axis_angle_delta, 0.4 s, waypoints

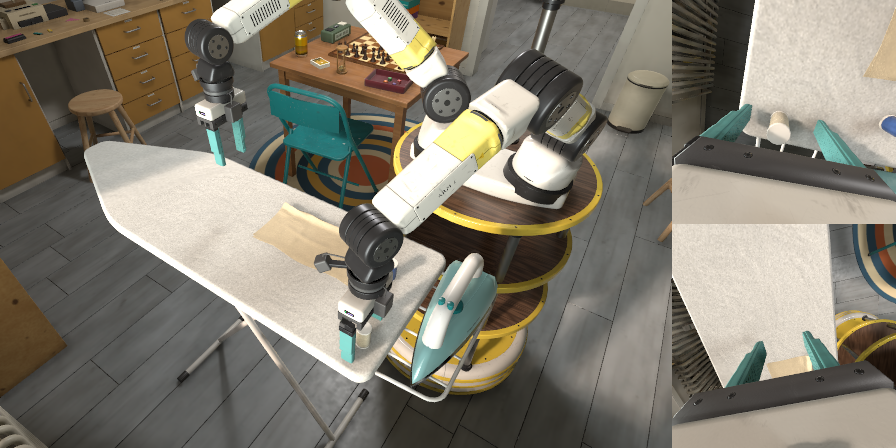R 549 -491 1036, 0 0 -100, -100 -3 0, 59. L 716 -6 899, 0 0 -100, -100 -3 0, 100. Camera 1131 216 1609, -61 -42 -67, -57 82 0

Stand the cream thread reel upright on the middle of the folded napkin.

right position: 0.0 0.0 0.0
left position: 0.7 0.5 0.1; rotation: -0.52 -0.85 -0.03 0.1; gripper: 6.0
